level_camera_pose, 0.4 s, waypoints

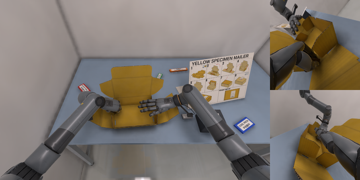R 115 659 377, -37 93 0, -93 -37 -1, 29, tips 59 103 74, 33 143 96, 6 153 102, -22 144 97. L -124 687 408, -1 96 29, -100 0 -5, 0, tips 17 -38 122, 24 -52 124, 6 -52 123, -13 -50 120. Base. Head 0 50. Camera 1493, 0 77 64, 100 0 0
R529665344463593500407463499029t500500500i500500500m500500500r500500500 L469672352499596529400500495000t500500500i500500500m500500500r500500500 B500500500 E500500

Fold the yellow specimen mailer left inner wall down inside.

R529671344463593499407463498028t497501500r500499500 L469674352498595530400500495000t505476489i499514493m500506497r500504498
